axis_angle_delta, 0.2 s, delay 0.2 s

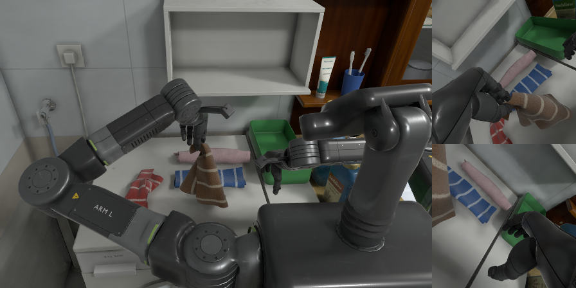R 431 21 133, 8 2 -100, 98 19 8, 75, tips 15 2 124, 21 92 125, 4 92 125, -13 92 121, -28 94 107. L 433 237 267, 4 -1 -100, -97 24 -4, 0, tips 13 -36 125, 22 -51 126, 4 -50 126, -12 -47 122, -28 -49 110. Base. Camera -301 249 786, 81 -7 -58, -6 -100 3

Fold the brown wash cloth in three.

right position: 0.0 0.0 0.0; gripper: 7.6; thumb: -0.1 -0.1 0.0; index: 0.0 0.0 0.0; middle: 0.0 0.0 0.0; ring: 0.0 0.0 0.0; little: 0.0 0.0 0.0
left position: 0.3 -1.2 4.1; rotation: -0.01 -0.11 0.99 3.9; thumb: 0.5 -3.0 -1.2; index: -0.3 1.7 -0.7; middle: 0.1 0.9 -0.5; ring: 0.0 -0.1 0.0; little: 0.0 -0.1 0.0
base: 0.0 0.0 0.0
